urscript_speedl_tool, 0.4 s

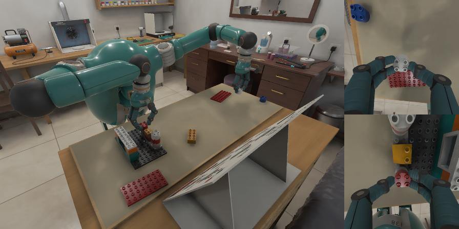R -121 421 563, -5 100 -3, -81 -6 -59, 24, tips 0 -21 144, 12 21 146, -12 20 146. L 337 403 825, 3 100 1, -76 3 -65, 22, tips 0 21 145, 12 -20 146, -12 -18 146. Base. Camera 1334, -1 56 83, 100 2 0

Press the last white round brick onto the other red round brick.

speedl(in_tool([0.013, 0.016, -0.090, 0.01, 0.00, 0.20]), a=5) # right
rq_move(177) # right
set_thumb([0.000, -0.022, 0.002]) # right
set_index([0.000, 0.022, 0.001]) # right
set_middle([0.000, 0.020, 0.001]) # right
speedl(in_tool([-0.045, 0.239, -0.065, 0.00, -0.02, 0.04]), a=5) # left
rq_move(240) # left
set_thumb([0.000, -0.009, -0.006]) # left
set_index([0.000, 0.008, -0.006]) # left
set_middle([0.000, 0.008, -0.004]) # left
set_base([0.000, 0.000, 0.000])
